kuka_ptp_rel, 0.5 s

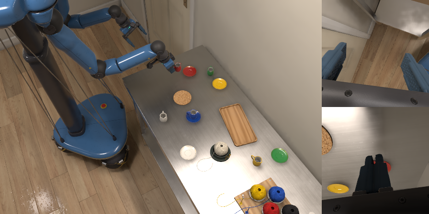R joints -4 15 93 6 -90 -18, 586 -155 91, 29 13 -95, -39 92 0, 4. L joints -12 -16 124 3 -78 129, 431 129 91, 48 -16 -87, -80 -49 -35, 94. Torso joints 737. Base. Camera 443 -1333 1441, 3 57 -82, 99 -14 -6

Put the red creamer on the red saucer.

R: PTP_REL {A1 -4.09, A2 10.26, A3 -18.18, A4 -4.94, A5 8.79, A6 15.43}
R: GRIP(0.3)
L: PTP_REL {A1 -0.05, A2 -0.04, A3 0.06, A4 -0.03, A5 0.00, A6 0.04}
